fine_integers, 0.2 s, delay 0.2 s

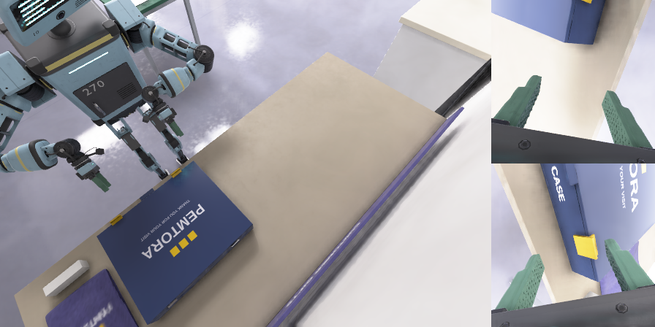R 451 -273 974, 71 0 -71, 71 1 71, 70. L 446 114 976, 70 0 -71, -71 -1 -70, 70. Base. Camera 1147 -13 1850, -37 25 -89, 66 75 -6
45090,-27343,97387,17531,17629,7262,7015,44559,11357,97618,-17709,17591,-7336,7036,0,0,0

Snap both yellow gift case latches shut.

45044,-27614,97624,17535,17621,7251,7015,44574,11369,97618,-17712,17590,-7329,7036,10,0,1
